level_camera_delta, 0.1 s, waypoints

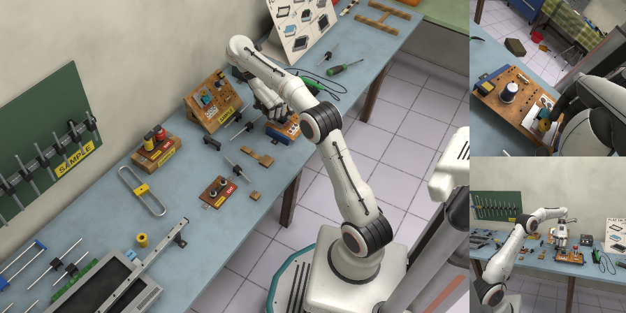R 147 1195 1162, 1 100 -1, 86 -1 -51, 30, tips 23 31 157, 23 102 158, 9 62 105, -14 57 94, -30 56 84. Base. Camera 1257, 0 78 63, 100 -1 0

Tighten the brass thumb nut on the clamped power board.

R490500495500485500500t500500500i500500500m500500499r500500499l501500500 B500500500
